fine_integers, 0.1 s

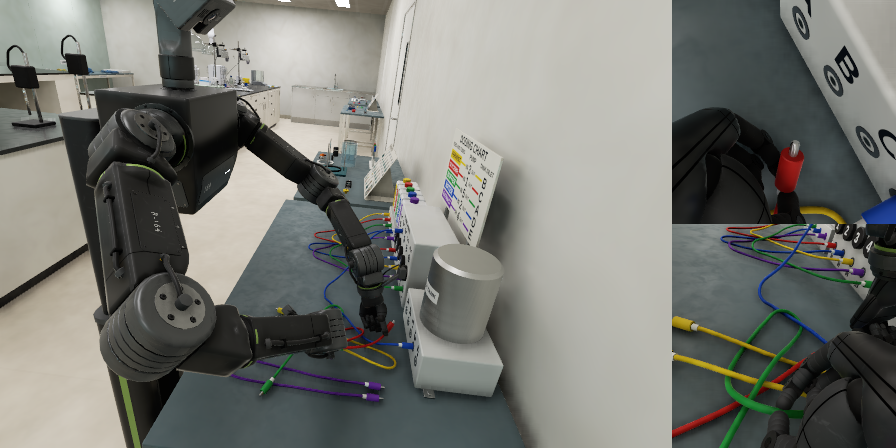R 371 -137 53, -40 22 -89, 48 88 0, 0, tips 15 31 91, 16 45 92, 5 37 53, -9 36 47, -18 35 43. L 549 -66 29, 32 -69 -65, -1 -69 72, 0, tips 14 -30 90, 17 -42 92, 6 -38 52, -9 -36 47, -18 -35 43. Base. Camera 415 -748 628, -2 91 -41, 99 6 9
37137,-13666,5309,-6654,-25907,-1553,0,1500,3112,9096,1579,4536,9246,538,3748,5299,-878,3573,4671,-1825,3490,4252,54899,-6566,2949,23082,1519,3833,0,1417,-3011,9009,1724,-4204,9156,551,-3776,5249,-894,-3647,4655,-1849,-3493,4263,0,0,0

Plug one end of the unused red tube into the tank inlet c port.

37123,-13685,5329,-6653,-25903,-1558,0,1600,4412,8396,1780,3236,8446,538,3750,5291,-898,3594,4640,-1791,3489,4251,54910,-6569,2937,23087,1514,3844,20,1480,-3682,8727,1731,-3573,8780,551,-3775,5249,-912,-3668,4621,-1789,-3412,4343,9,-3,3
